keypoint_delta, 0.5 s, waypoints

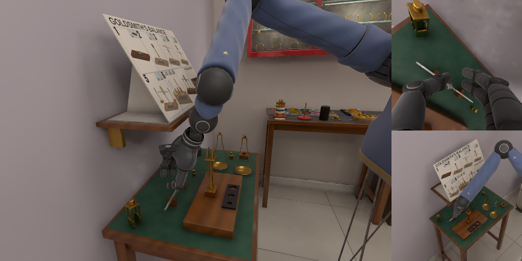R -101 380 610, -44 85 29, -27 -43 86, 22, tips 0 -23 177, 15 21 178, -15 22 178. Base. Camera 462, -1 33 94, 100 4 0

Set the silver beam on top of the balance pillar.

R508497513507503485505508487t500500500i500500500m500500500 B500500500
